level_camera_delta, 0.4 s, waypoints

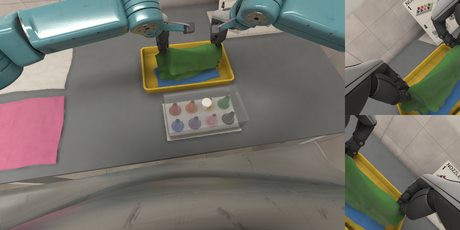R 136 389 422, 0 100 0, -19 0 98, 0, tips 9 51 120, 20 52 124, 4 63 124. L -25 386 401, 10 100 0, 4 0 -100, 0, tips 14 -39 125, 21 -50 125, 1 -51 125. Base. Head -9 66. Camera 545, 0 91 41, 100 0 0

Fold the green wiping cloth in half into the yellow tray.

R499502506500500500500t509519490i500484492m501491497 L500502505501500500500t506464482i496523488m503511494 B500500500 E500500
